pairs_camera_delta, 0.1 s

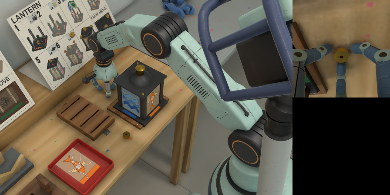R -157 -31 1481, 0 66 75, -22 -73 65, 38, tips 0 -27 147, 24 14 147, -24 13 147. Base. Camera 1099, 0 -67 -74

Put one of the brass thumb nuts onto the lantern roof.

position x=+0 y=+0 z=+0 grip=-10 thumb thumb_x=+0 thumb_y=+5 thumb_z=+0 index index_x=-4 index_y=-3 index_z=+0 middle middle_x=+6 middle_y=-3 middle_z=+0
